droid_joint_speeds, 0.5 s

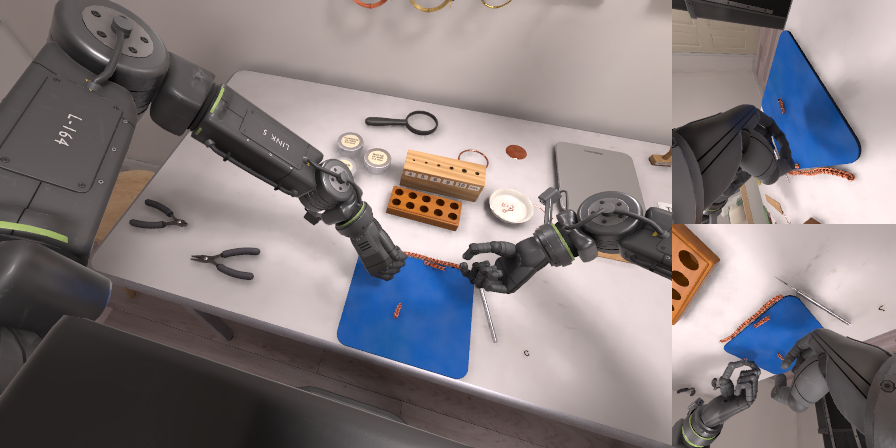R joints 77 55 -105 100 -45 58 -71, 407 -108 842, -19 98 -7, -32 -13 -94, 2, tips 14 28 91, 15 50 92, 5 37 62, -8 33 56, -18 33 50. L joints 95 27 -135 105 -16 19 15, 411 -6 783, 42 -56 -72, 88 45 17, 0, tips 14 -34 91, 16 -43 92, 5 -37 57, -8 -35 51, -18 -34 46. Torso joints 668. Camera 121 19 1325, 52 15 -84, 28 -96 0

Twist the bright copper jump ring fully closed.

[-0.03, -0.11, 0.06, -0.06, -0.07, 0.02, -0.24, 0.97, 0.000, 0.000, 0.000, 0.000, 0.000, 0.000, 0.000, 0.000, 0.000, 0.000, 0.000, 0.000, 0.000, 0.000, 0.000, 0.02, 0.15, 0.04, 0.18, -0.34, -0.05, -0.43, 1.00, 0.000, 0.000, 0.000, 0.000, 0.000, 0.000, 0.000, 0.000, 0.000, 0.000, 0.000, 0.000, 0.000, 0.000, 0.000, 0.000]
